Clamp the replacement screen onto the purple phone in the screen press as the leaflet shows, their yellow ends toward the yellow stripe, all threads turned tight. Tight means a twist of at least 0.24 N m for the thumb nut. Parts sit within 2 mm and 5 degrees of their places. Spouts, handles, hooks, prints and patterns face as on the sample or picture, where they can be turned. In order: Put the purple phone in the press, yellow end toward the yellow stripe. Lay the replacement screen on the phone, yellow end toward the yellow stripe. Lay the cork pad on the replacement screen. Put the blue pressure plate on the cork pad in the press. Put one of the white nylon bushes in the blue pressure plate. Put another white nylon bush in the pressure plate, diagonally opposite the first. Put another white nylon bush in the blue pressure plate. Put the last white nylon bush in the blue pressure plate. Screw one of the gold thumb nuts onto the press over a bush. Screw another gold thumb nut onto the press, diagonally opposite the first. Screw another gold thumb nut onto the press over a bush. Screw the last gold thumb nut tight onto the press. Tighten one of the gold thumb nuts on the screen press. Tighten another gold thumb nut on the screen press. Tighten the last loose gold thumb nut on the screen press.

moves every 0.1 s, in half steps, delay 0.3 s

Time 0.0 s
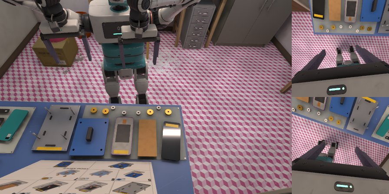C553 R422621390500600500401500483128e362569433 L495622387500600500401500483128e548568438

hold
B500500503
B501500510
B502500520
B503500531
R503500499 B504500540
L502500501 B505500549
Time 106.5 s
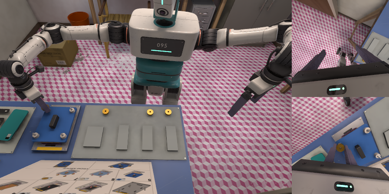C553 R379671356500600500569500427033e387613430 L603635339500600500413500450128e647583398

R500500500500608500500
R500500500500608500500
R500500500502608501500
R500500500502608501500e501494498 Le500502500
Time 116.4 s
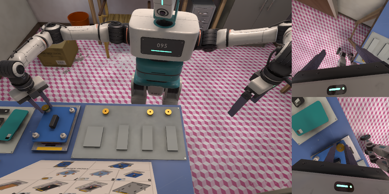C553 R379671356500600499570500571034e387613430 L603635339500600500413500450128e647584397

R500500500500524500500
hold
hold
R500500500500500500510
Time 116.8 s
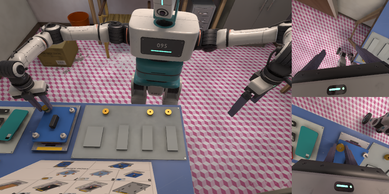C553 R379671356500600500598500520034e387614430 L603635339500600500413500450128e647584397

R500500500500500500506
hold
hold
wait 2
R500500500500492500500
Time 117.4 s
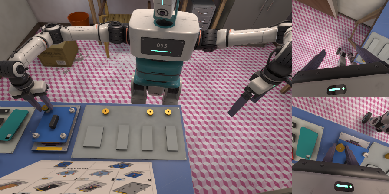C553 R379671356500600500598500519040e387614430 L603635339500600500413500450128e647584397

R500500500500454500500
R500500500500416500500
R499500502500398500500e502496501
R499500502500394500500
R500498500500394500500
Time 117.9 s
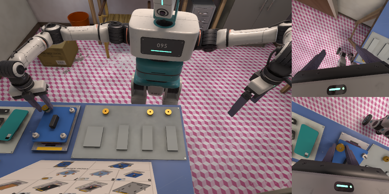C553 R379671356500600500594500533040e387614430 L603635339500600500413500450128e647584397

R500500500502394501500
R500500500502394501500
R500500500500394500500
R500500500501392498500e503494499
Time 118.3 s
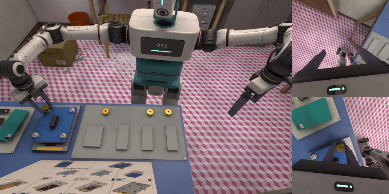C553 R379671356500600499544500590040e387613430 L603635339500600500413500450128e647584397

R500500500501392498500
R501500498500394500500
R500502500500394500500
R500500500500394500500
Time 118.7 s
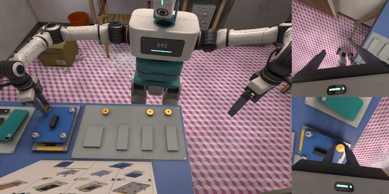C553 R379671356500600500466500594040e387613430 L603634339500600500413500450128e647584397

R500500500500394500500
R500500500500394500500
R500500500500394500500
R500500500500394500500
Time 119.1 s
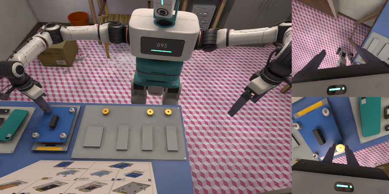C553 R379671356500600500413500550040e387613430 L603635339500600500413500450128e648584397

R500500500500400500500e499494502 Le500502500
R500500500500438500500
R500498500500478500500
R500500500500496500500
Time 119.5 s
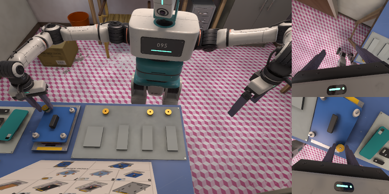C553 R379671356500600500407500464040e387614430 L603635339500600500413500450128e648584397

R500500500500500500489
hold
hold
hold
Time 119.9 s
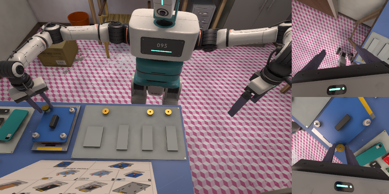C553 R379671356500600500421500439040e387613430 L603635339500600500413500450128e648584397

hold
hold
R500500500500508500500
R500500500500546500496
R500500500500586500500
